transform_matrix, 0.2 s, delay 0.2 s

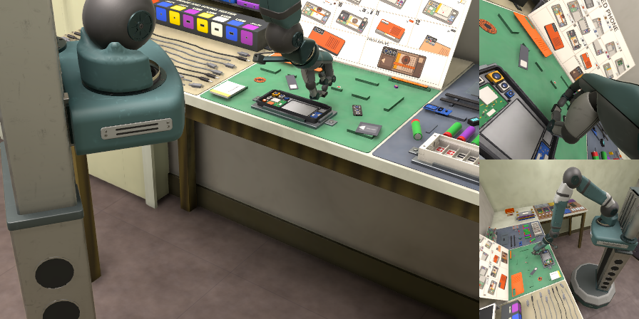R 539 250 32, 25 -6 -97, 76 63 16, 4, tips 18 32 107, 18 60 108, 7 44 65. Base. Camera -99 -1131 767, 26 82 -51, 95 -30 0
matrix: -0.602 0.759 0.248 0.539 0.773 0.632 -0.059 0.250 -0.201 0.156 -0.967 0.032; gripper: 0.004; thumb: 0.018 0.032 0.107; index: 0.018 0.060 0.108; middle: 0.007 0.044 0.065
base: 0.000 0.000 0.000

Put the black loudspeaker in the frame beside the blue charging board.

matrix: -0.540 0.791 0.287 0.524 0.819 0.572 -0.035 0.213 -0.192 0.216 -0.957 0.020; gripper: 0.000; thumb: 0.019 0.036 0.105; index: 0.018 0.056 0.106
